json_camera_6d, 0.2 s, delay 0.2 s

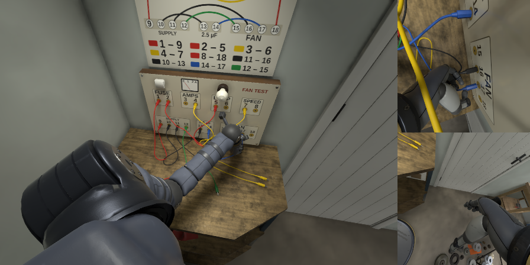R 361 414 391, -7 79 62, 68 -42 60, 96, tips 15 -12 123, 21 106 124, 4 106 125, -13 107 122, -28 104 102. L 215 43 852, 79 -3 62, 51 -54 -67, 7, tips 18 -32 106, 18 -63 108, 6 -43 74, -9 -40 68, -21 -39 60. Base. Head 49 46. Camera 728, 0 -70 -72
{"right": {"position": [0.361, 0.414, 0.391], "rotation": [-0.730, -0.459, 0.507, 0.680, -0.416, 0.604], "gripper": 0.096, "thumb": [0.015, -0.012, 0.123], "index": [0.021, 0.106, 0.124], "middle": [0.004, 0.106, 0.125], "ring": [-0.013, 0.107, 0.122], "little": [-0.028, 0.104, 0.102]}, "left": {"position": [0.215, 0.043, 0.852], "rotation": [-0.351, -0.844, 0.406, 0.508, -0.536, -0.674], "gripper": 0.007, "thumb": [0.018, -0.032, 0.106], "index": [0.018, -0.063, 0.108], "middle": [0.006, -0.043, 0.074], "ring": [-0.009, -0.040, 0.068], "little": [-0.021, -0.039, 0.060]}, "base": [0.000, 0.000, 0.000], "head": [0.860, 0.799]}

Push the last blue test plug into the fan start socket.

{"right": {"position": [0.361, 0.414, 0.390], "rotation": [-0.730, -0.459, 0.506, 0.680, -0.416, 0.603], "gripper": 0.096, "thumb": [0.015, -0.012, 0.123], "index": [0.021, 0.106, 0.124], "middle": [0.004, 0.106, 0.125], "ring": [-0.013, 0.107, 0.122], "little": [-0.028, 0.104, 0.102]}, "left": {"position": [0.214, 0.042, 0.850], "rotation": [-0.352, -0.844, 0.405, 0.508, -0.536, -0.675], "gripper": 0.000, "thumb": [0.018, -0.034, 0.106], "index": [0.019, -0.056, 0.108], "middle": [0.006, -0.043, 0.074], "ring": [-0.010, -0.040, 0.066], "little": [-0.021, -0.039, 0.060]}, "base": [0.000, 0.000, 0.001], "head": [0.857, 0.798]}
